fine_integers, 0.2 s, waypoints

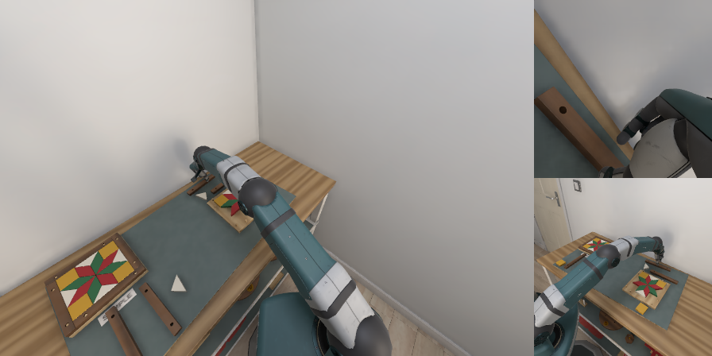R 633 530 50, 16 -11 -98, 54 84 0, 18, tips 15 24 124, 15 71 125, 7 43 73. Base. Camera 21 178 680, 71 4 -71, 6 -100 0
63276,52957,5049,8312,28305,-886,1844,1523,2372,12406,1543,7103,12512,658,4329,7269,0,0,0

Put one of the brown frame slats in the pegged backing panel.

63047,53582,4223,8314,28297,-774,2213,1516,2073,12435,1538,7264,12513,656,4313,7358,12,0,9
